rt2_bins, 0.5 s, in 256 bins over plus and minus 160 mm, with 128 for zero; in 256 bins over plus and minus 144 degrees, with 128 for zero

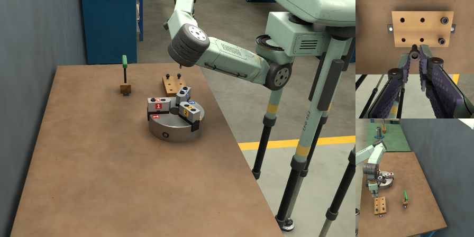R 485 -250 988, 0 -1 -100, 0 -100 1, 14. Base. Camera 745 1013 1544, -16 -82 -55, -99 16 5

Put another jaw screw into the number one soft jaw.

0 162 208 142 128 128 128 234 128 128 128
